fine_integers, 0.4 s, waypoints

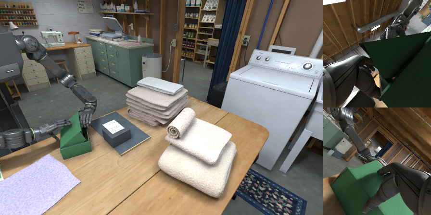R 416 24 92, 16 59 -79, 20 77 61, 81, tips 12 -10 103, 18 88 104, 3 92 105, -11 90 102, -24 88 86. L 484 115 75, 43 -58 -70, -33 62 -71, 66, tips 13 1 104, 18 -77 105, 3 -77 105, -11 -78 102, -23 -78 90. Base. Camera 1141 -419 654, -29 81 -51, 93 36 3
41641,2398,9220,3739,28701,9735,8060,1230,-1003,10337,1781,8839,10449,279,9214,10496,-1099,9050,10243,-2367,8796,8570,48422,11546,7465,-7005,25657,-10508,6559,1276,79,10421,1838,-7737,10499,329,-7745,10497,-1054,-7827,10239,-2276,-7846,9042,0,0,0

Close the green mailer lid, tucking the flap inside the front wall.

42032,2351,8390,3884,29705,7236,8060,1236,-978,10364,1774,8815,10468,168,8670,10613,-1097,8700,10329,-2332,8787,8596,48723,11615,7540,-7893,26310,-11425,6542,1590,-200,10467,2020,-8138,10432,333,-7764,10498,-1062,-7878,10242,-2310,-8001,9031,-10,-14,-1
